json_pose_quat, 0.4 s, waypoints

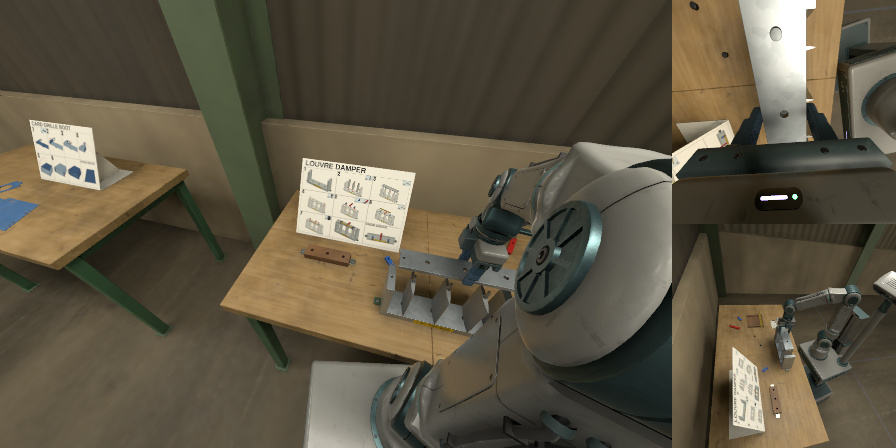R 330 -146 230, 0 0 -100, -98 22 0, 58. Base. Camera 5 154 680, 72 3 -69, 4 -100 0
{"arm": {"position": [0.330, -0.146, 0.230], "rotation": [0.002, 0.626, -0.780, -0.001], "gripper": 0.058}, "base": [0.000, 0.000, 0.000]}

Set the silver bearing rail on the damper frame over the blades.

{"arm": {"position": [0.320, -0.126, 0.202], "rotation": [0.001, 0.626, -0.779, -0.003], "gripper": 0.048}}
